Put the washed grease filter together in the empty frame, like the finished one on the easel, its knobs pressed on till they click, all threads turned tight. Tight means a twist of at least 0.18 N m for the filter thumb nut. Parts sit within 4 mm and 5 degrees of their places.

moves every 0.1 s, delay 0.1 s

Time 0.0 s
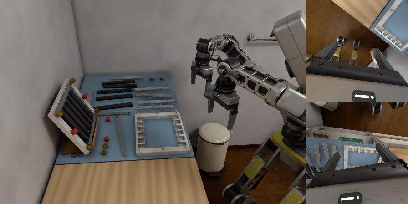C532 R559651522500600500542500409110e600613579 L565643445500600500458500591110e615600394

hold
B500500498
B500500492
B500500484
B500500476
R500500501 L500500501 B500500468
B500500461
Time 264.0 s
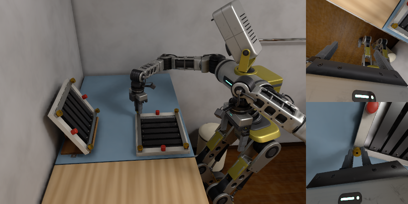C532 R482694533500600500557500418023e519648595 L573652427500600500473500596110e630625393

R500505500
R501504500
R500500500
hold
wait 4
R501500500500522500504
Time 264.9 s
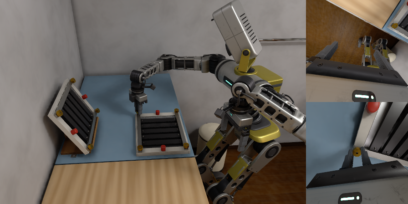C532 R481695533500600500557500418023e519648594 L574652427500600500473500596110e630625393

R501500500500544500500
R501500500500554500500
R500500500500554500500
R500500500500554500500
R500500500500555500500
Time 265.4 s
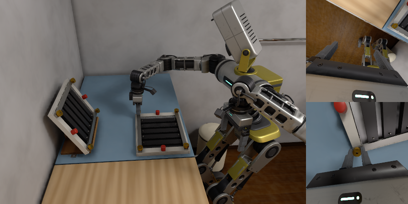C532 R481695533500600500490500401023e519649594 L573652427500600500473500596110e630625393

R501500500500555500500
R501500500500554500500
R501500500500554500500
R501500500500554500500
R501500500500554500500
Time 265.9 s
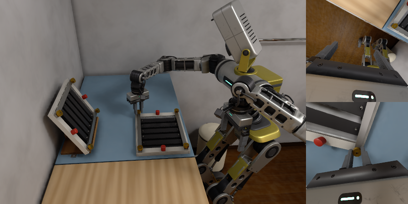C532 R481695533500600500411500455023e519651594 L573652427500600500473500596110e630625393

R501500500500554500500
R501500500500555500500
R501500500500555500500
R501500500500554500500
R501500500500554500500
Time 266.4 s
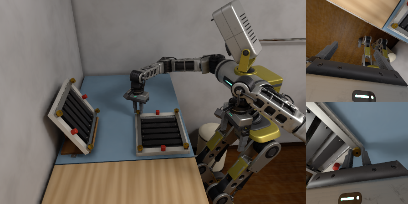C532 R481695533500600500414500550023e519652594 L573652427500600500473500596110e630625393

R501500500500554500500
R501499500500554500500
R501499500500554500500
R501499500500554500500
R501499500501554500500
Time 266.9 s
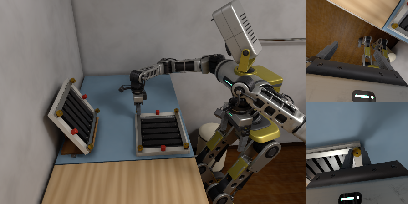C532 R481695533500600500495500600023e520654593 L573652427500600500473500596110e630625393

R501499500501554500500
R501499500500555500500e500500500
R501499500500555500500e500495503
R501499500500554500500
R501499500500554500500
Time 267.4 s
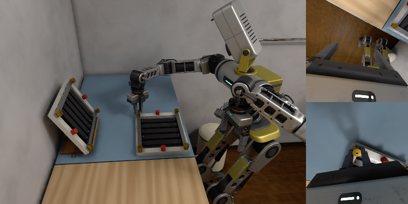C532 R481695533500600500581500558023e520655593 L573652427500600500473500596110e630625393

R501499500500554500500
R501499500500551500500
R501499500500532500500
R501499500500512500500
hold
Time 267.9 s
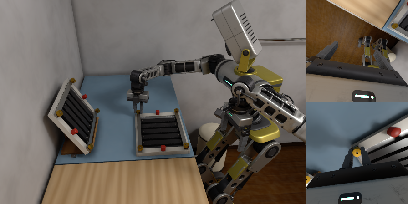C532 R481695533500600500597500476023e520657592 L573652427500600500473500596110e630625393

hold
R501499500500476500510
R501499500500453500500
R501499500500444500500
R500500500500443500500
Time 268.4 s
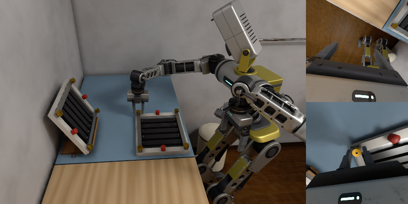C532 R482695533500600500600500506033e520656593 L574652427500600500473500596110e630625393

R499500500500443500500
R499500500500443500500
R500500500500444500500
R500500500500444500500
R500500500500443500500
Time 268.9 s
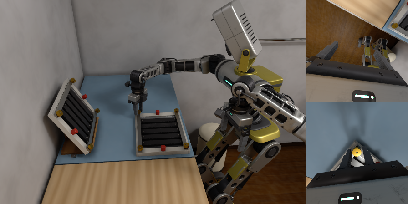C532 R482695533500600500545500589033e519653593 L574652427500600500473500596110e630625393

R500500500500443500500
R500500500500444500500
R500500500500444500500
R500500500500443500500
R500500500500443500500
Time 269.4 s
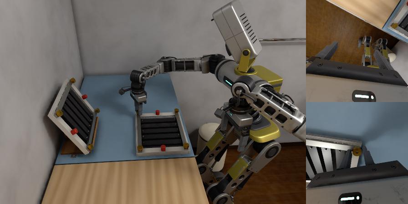C532 R482695533500600500446500584033e519652594 L574652427500600500473500596110e630625393

R500500500500443500500
R500500500500444500500
R500500500500444500500
R500500500500443500500
R500500500500443500500
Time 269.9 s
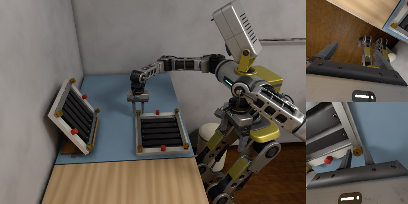C532 R482695533500600500400500496033e519650594 L574652427500600500473500596110e630625393

R500500500500443500500
R500500500500444500500
R500500500500444500500
R500500500501443500500
R500500500501443500500
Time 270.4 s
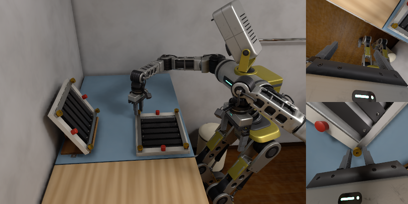C532 R482695533500600500452499412033e519649595 L574652427500600500473500596110e630625393

R500500500500443499500
R500500500500444499500
R500500500500444500500
R500500500500447500500
R500500500500466500500
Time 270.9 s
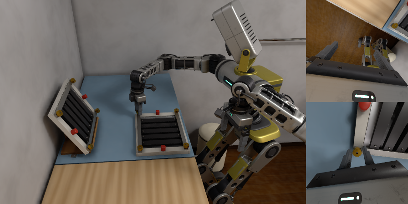C532 R482695533500600500552500414033e519647595 L574652427500600500473500596110e630625393

R500500500500487500500
hold
hold
R500500500500524500485
R500500500500547500500
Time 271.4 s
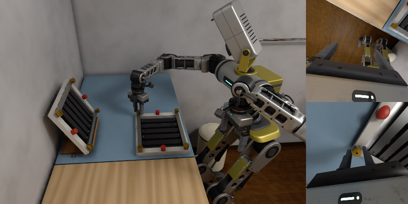C532 R482695533500600500575500434033e519647595 L574652427500600500473500596110e630625393

R500500500500556500500
R500500500500556500500
R500500500500557500492
R500500500500557500500
R500500500500557500500
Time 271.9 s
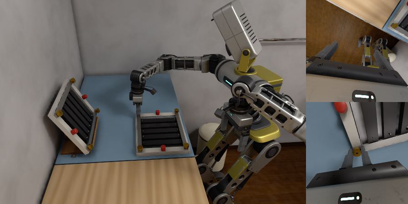C532 R482695533500600500490500401024e519648594 L574652427500600500473500596110e630625393

R500500500500556500500
R500500500500556500500
R500500501500557500500
R500500501500557501500
R500500501500557501500
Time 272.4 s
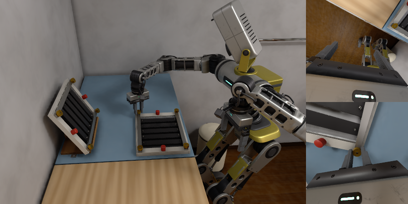C532 R481695533500600500409500458024e519650594 L573652427500600500473500596110e630625393

R501500501500557500500
R501500501500557500500e500500500
R501500501500556500500
R501500500500556500500
R501500500500557500504
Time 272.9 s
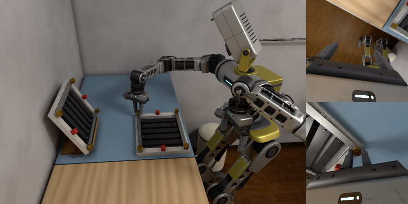C532 R481695533500600500418500557023e519651594 L573652427500600500473500596110e630625393

R501500500500557500500
R501500500500557500500
R501500500500557500500
R501500500500556500500
R501500500500556500500
